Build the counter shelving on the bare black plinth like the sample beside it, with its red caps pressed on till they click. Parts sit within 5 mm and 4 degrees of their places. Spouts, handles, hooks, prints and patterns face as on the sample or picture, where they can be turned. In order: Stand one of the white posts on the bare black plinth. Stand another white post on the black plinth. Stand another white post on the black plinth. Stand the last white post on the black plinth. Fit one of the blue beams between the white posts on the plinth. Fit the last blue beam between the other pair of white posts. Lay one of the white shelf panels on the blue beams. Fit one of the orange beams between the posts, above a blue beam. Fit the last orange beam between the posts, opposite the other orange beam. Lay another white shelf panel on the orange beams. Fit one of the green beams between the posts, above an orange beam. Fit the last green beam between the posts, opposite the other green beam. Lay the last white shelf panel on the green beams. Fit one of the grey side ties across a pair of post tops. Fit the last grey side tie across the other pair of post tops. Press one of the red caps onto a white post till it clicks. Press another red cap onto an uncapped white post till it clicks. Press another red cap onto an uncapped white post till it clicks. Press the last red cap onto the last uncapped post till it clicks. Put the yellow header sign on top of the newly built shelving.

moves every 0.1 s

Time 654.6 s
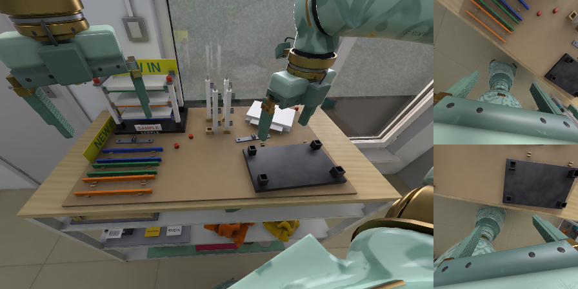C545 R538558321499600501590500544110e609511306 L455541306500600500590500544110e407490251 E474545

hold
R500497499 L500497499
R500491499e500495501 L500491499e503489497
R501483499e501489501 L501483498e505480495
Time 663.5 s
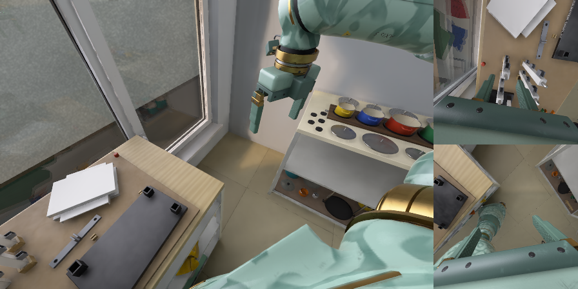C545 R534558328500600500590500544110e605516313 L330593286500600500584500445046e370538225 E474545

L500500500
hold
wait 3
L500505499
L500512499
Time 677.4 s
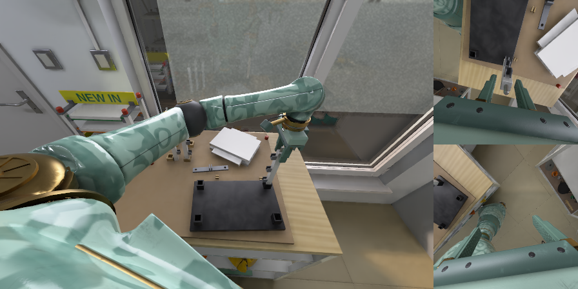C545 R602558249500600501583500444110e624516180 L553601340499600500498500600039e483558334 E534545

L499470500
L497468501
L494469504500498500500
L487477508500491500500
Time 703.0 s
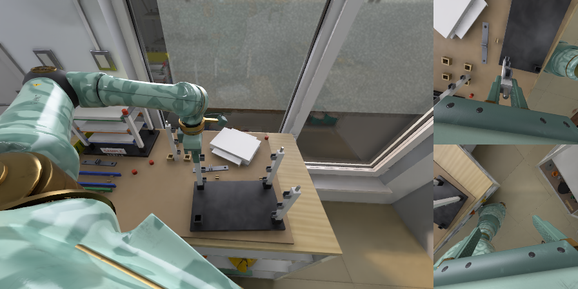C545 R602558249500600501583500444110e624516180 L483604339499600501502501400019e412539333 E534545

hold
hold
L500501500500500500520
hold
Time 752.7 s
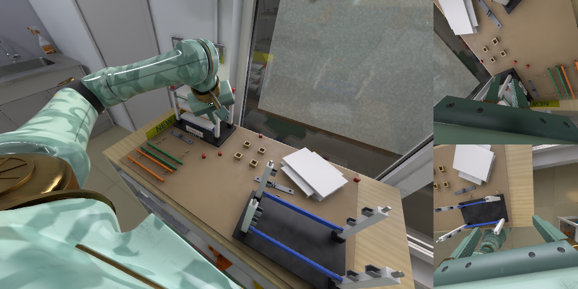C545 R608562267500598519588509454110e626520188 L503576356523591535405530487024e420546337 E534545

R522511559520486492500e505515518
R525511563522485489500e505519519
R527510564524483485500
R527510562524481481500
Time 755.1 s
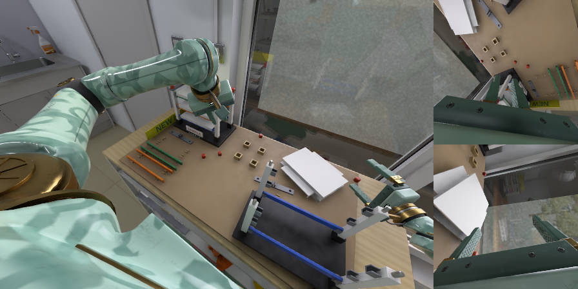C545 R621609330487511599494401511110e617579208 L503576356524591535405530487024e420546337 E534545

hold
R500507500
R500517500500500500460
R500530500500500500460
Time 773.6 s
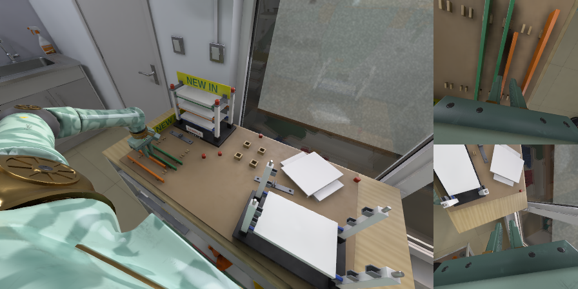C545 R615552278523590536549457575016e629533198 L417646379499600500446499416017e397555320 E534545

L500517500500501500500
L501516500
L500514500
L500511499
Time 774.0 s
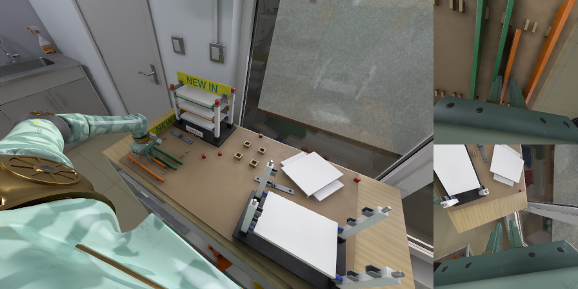C545 R615552278523590536549457576016e629533198 L417654379499600499445499417017e400559321 E534545

L500506499
hold
hold
L500499500500500500483
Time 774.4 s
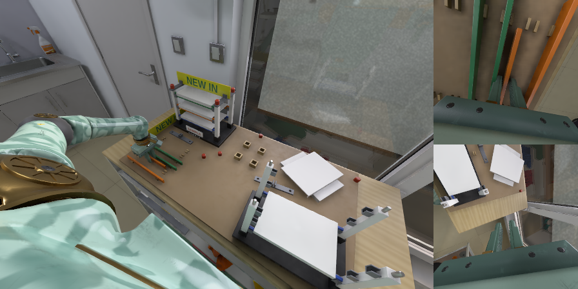C545 R615552278523590536549457575016e629533198 L417655379499600499445499417017e401560321 E534545

hold
hold
hold
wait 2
L499491500
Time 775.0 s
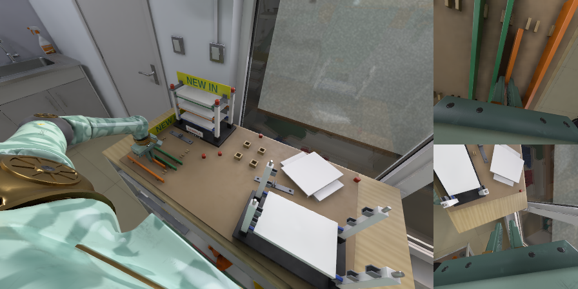C545 R615552278523590536549457576016e629533198 L417655379499600499445499417007e401560321 E534545

L500481499
L504472495
L510466490
L518463482500500500500
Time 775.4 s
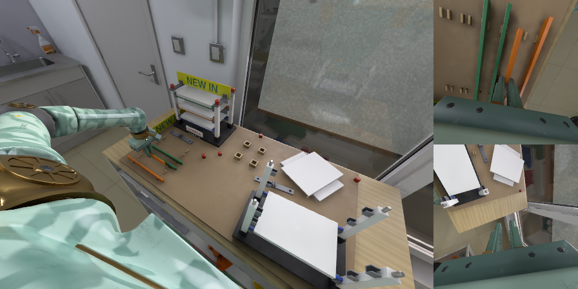C545 R615552278524590536549457576016e629533198 L420642376499600500445499416007e396552319 E534545

L525462475
L529464471
L531467469499499500500
L532468467
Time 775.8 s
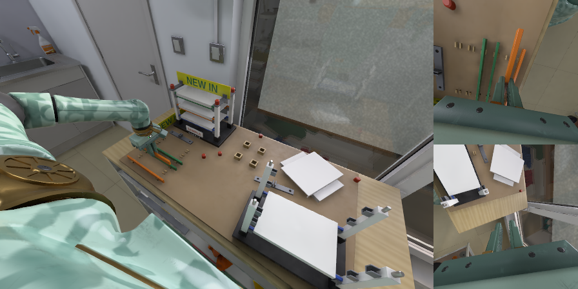C545 R615552278523590536549457576016e629533198 L433627364498600501446500416007e391542315 E534545

L532468468
L534469467
L535471467499499499500
L536473468
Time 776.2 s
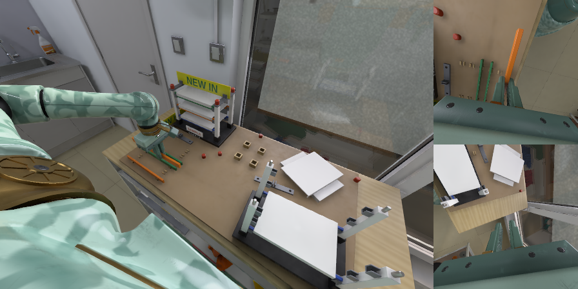C545 R615552278524590536549457576016e629533198 L448614350499600501447500415007e389538313 E534545

L538476469
L542480469
L544484470
L546488471e531529526
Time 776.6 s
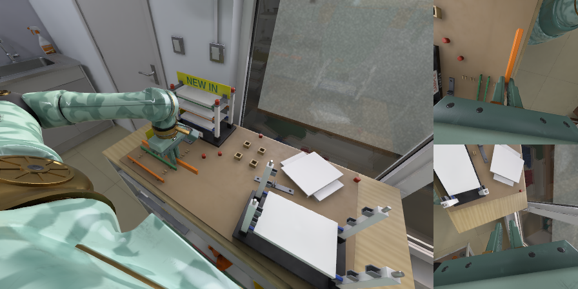C545 R615552278524590536549457575016e629533198 L464606338500600501447500415007e395546319 E534545

L547491472500499500500
L549494473
L549497474
L549499474
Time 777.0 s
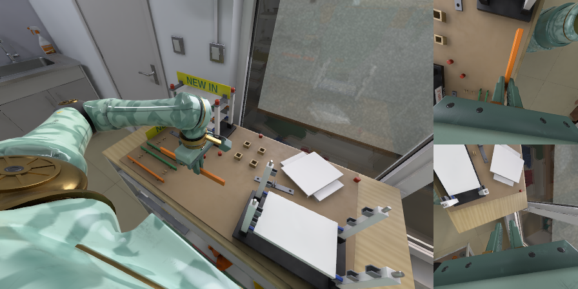C545 R615552278524590536549457576016e629533198 L488604325500600501448500415007e414557332 E534545

L549499475
L549499476499499499500
L550499477
L550500479e559505506
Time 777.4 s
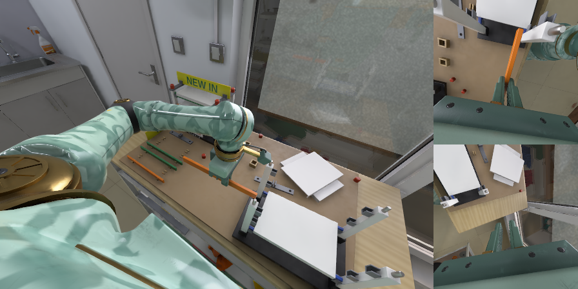C545 R615552278524590536549457575016e629533198 L510604315500600500449500414007e440561340 E534545

L552500480e560506501
L552499482500499499500e557504496
L553499484e556502492
L553499487e552501488
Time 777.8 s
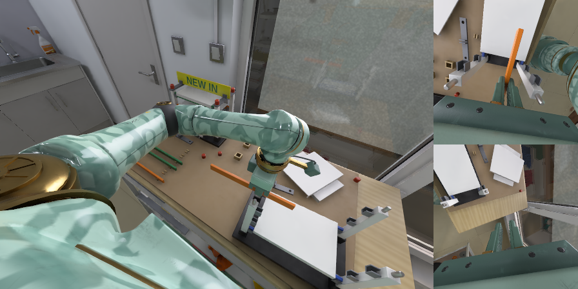C545 R614552278524590536549457575016e629533198 L533604307500600500449500414007e467562338 E534545

L553500489e549501484
L554500490500499499500e548502480
L554500491
L553501492
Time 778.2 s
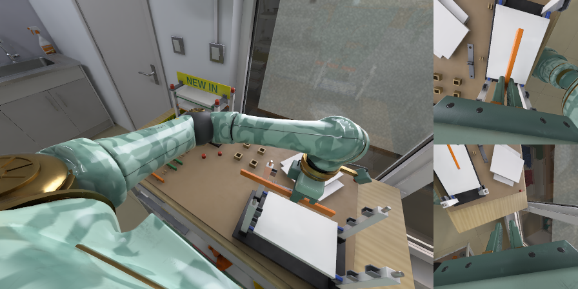C545 R615552278524590536549457575016e629533198 L557604303499600500450499414007e488562330 E534545

L549503493
L540506495
L529508497
L518510498
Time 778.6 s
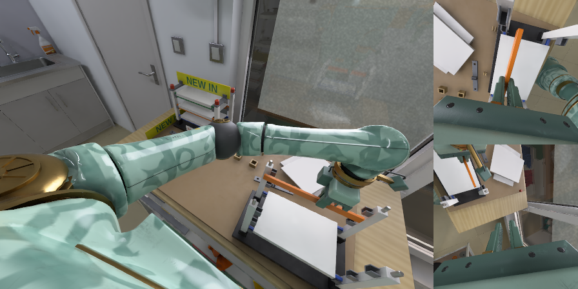C545 R615552278524590536549457575016e629533198 L573607300500600500450500414007e503562319 E534545

L511512499
L507513500e504511491
L505511501e502510493
L502509500
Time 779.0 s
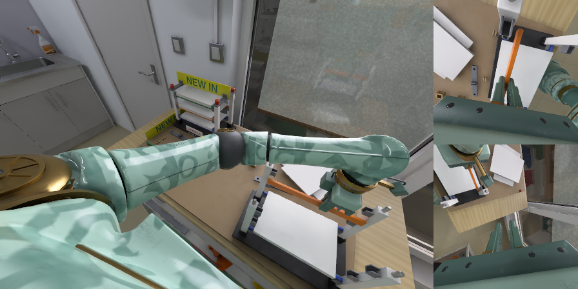C545 R614552278523590536549457576016e629533198 L576612300500600500450500414007e505566314 E534545

L500507500
hold
hold
hold
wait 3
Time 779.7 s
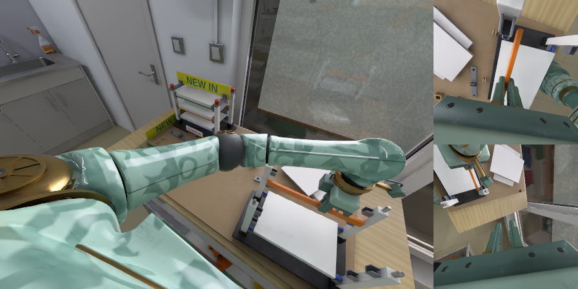C545 R614552278523590536549457575016e629533198 L576614300500600500450500413007e505567314 E534545

L499500501500498500500
L499501502499497500500
L501501504499497500500
L502501505500496500500
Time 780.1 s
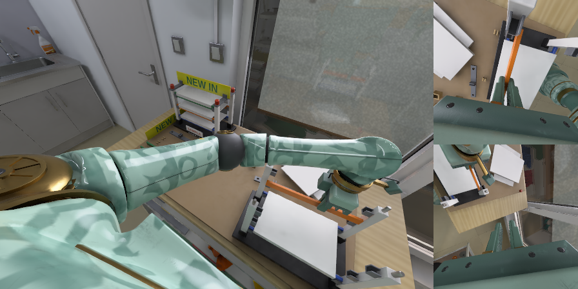C545 R614552278523590536549457576016e629533198 L576614301500600499454499411007e505567314 E534545

L504500504501496500500
L505500503
L504501502500500500500
L502501502500502500500
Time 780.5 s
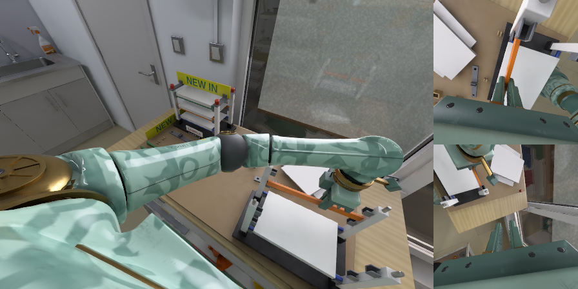C545 R614552278523590536549457575016e629533198 L578615303500600499455499410007e506566313 E534545

L501501503500503500500
L501502503500504500500
L500503502500503500500
L500503501500502500500
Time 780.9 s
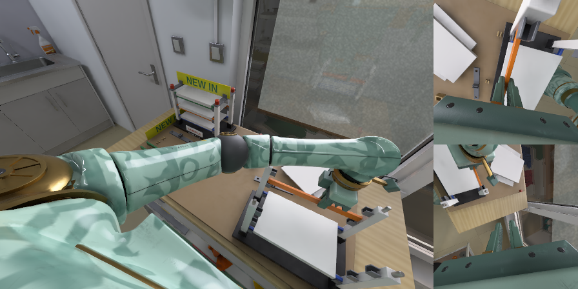C545 R614552278523590536549457575016e629533198 L578616304500600499451499413007e507567312 E534545

L499503501
L499504500
L499505500
L500505500
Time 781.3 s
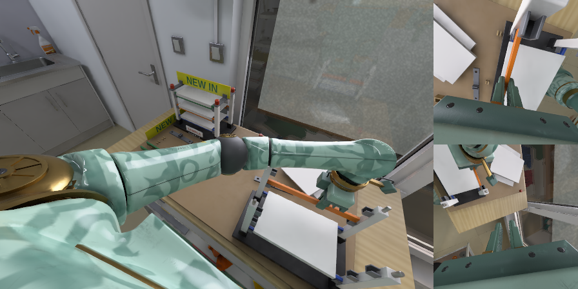C545 R614552278523590536549457575016e629533198 L578618304500600499451499413007e507568312 E534545

hold
hold
hold
L499502500
L499505500
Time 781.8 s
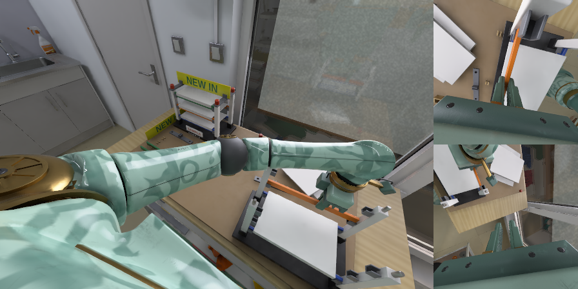C545 R614552278523590536549457575016e629533198 L578619304500600499451499413007e506568312 E534545

L500506500
L500505499
hold
hold
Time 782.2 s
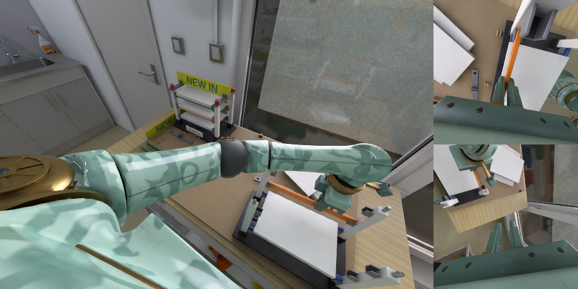C545 R614552278523590536549457575016e629533198 L578621304500600499451499413007e506569311 E534545

hold
L499501500500500500517
hold
hold
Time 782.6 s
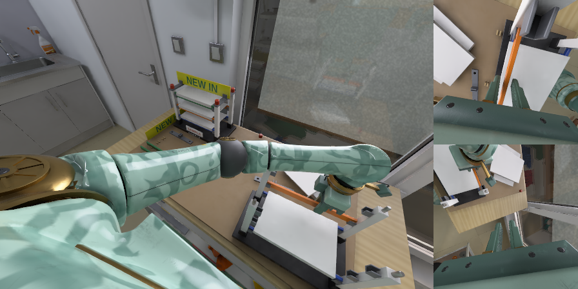C545 R614552278523590536549457576016e629533198 L578622304500600499451499413024e506569311 E534545

L500499500
L500495500
L500489500
L500483500
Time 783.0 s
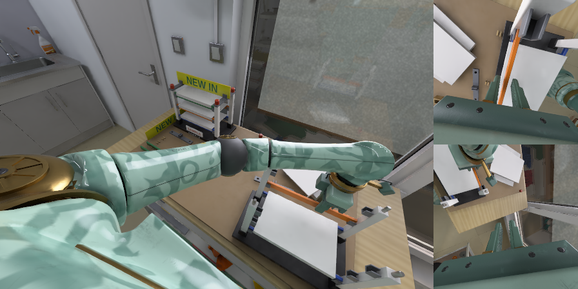C545 R614552278523590536549457575016e629533198 L578619304500600499451499413024e506568312 E534545

L499478500
L499473499
L500471500
L500473500
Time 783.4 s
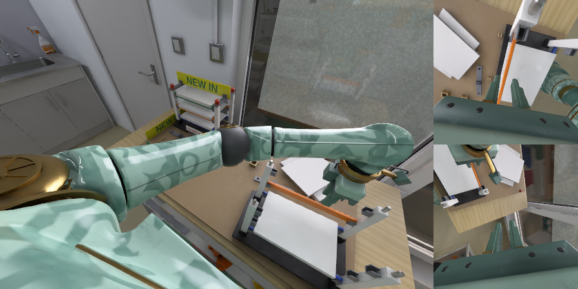C545 R615552278523590536549457575016e629533198 L578607304500600499451499413024e507563314 E534545

L500480499
L500488500
L499495500
hold
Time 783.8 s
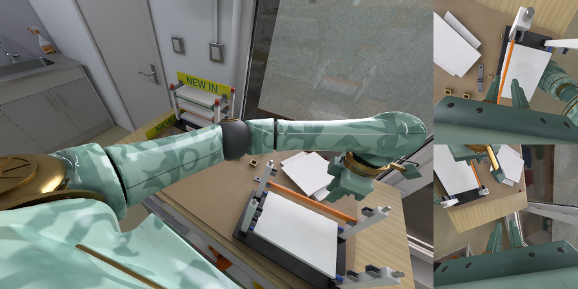C545 R614552278523590536549457575016e629533198 L578603304500600499451499413024e508559315 E534545

hold
hold
B496500500
B483500501
B468500502
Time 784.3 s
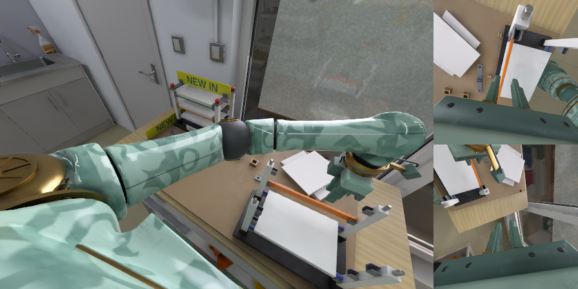C545 R614552278523591536550457576016e628533197 L578603304500600499451499413024e507559314 E534545

B457500503
B455500502
R498499498500500500500 B462500502
L502501502 B477500501
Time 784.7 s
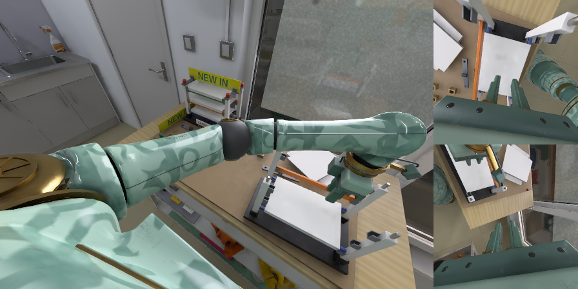C545 R615551278524590536549457575016e630533200 L579602305500600500451500413024e509559317 E534545

hold
hold
hold
hold
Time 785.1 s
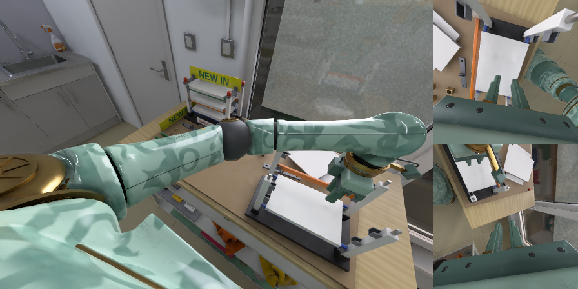C545 R614552278523590536550457576016e628533198 L578603304500600499451499413024e507559314 E534545

hold
hold
R501500501
hold
